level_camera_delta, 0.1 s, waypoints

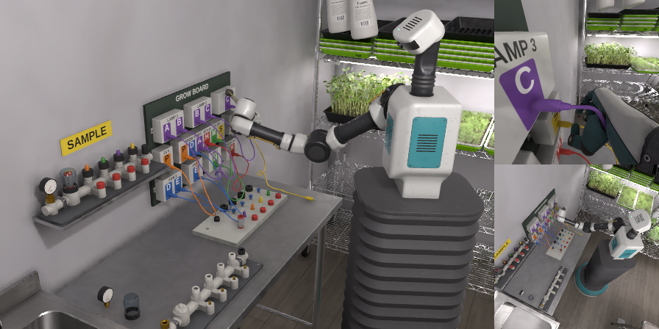R -20 732 2057, -38 79 48, 66 -13 74, 10, tips 16 29 107, 17 65 108, 6 43 71, -10 41 62, -21 39 56. Base. Camera 975, 0 40 92, 100 0 0

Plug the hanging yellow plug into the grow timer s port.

R512487493500500500499t500500500i500500500m500501501r500500502l500500504 B500500500
